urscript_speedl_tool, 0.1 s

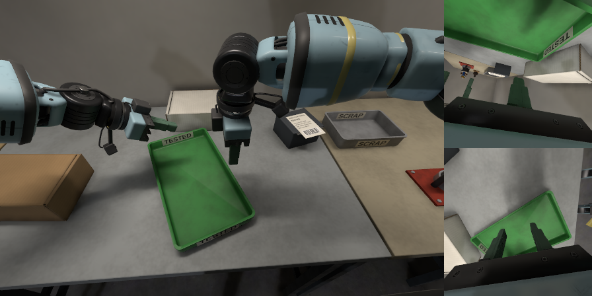R 23 339 321, -1 100 6, 8 6 -100, 50. L -138 347 416, 70 58 41, -50 -1 87, 0. Base. Head -5 46. Camera 499, 0 72 69, 100 0 0

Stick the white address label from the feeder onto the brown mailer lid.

speedl(in_tool([0.000, 0.000, 0.000, 0.00, 0.00, 0.00]), a=5) # right
rq_move(138) # right
speedl(in_tool([0.000, 0.000, 0.000, 0.00, 0.00, 0.00]), a=5) # left
rq_move(255) # left
set_base([0.016, -0.124, 0.00])
set_head([0.00, 0.00])
